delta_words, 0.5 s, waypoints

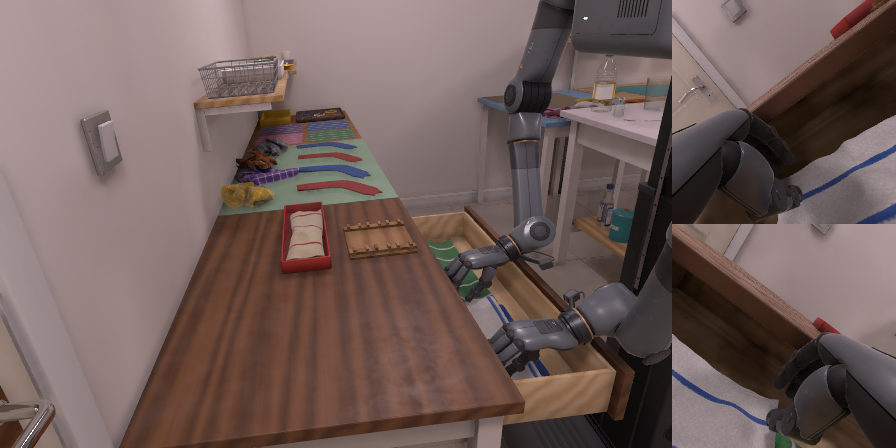R 254 595 876, -43 90 -8, -90 -43 -7, 23, tips 17 27 123, 25 66 125, 6 67 125, -14 67 121. L 266 602 640, -45 89 1, 89 45 7, 24, tips 17 -26 123, 25 -67 124, 6 -67 125, -14 -68 121. Base. Camera 1325, -3 41 91, 100 8 0

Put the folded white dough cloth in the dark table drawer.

R right 13 up 11 away 3 tipaway 1 tipright 1 close 1t500500500i500501500m500501500r500500500 L right 13 up 10 tipnear 1 tipright 2 open 1t500500500i500500500m500498500r500500500 B500500500
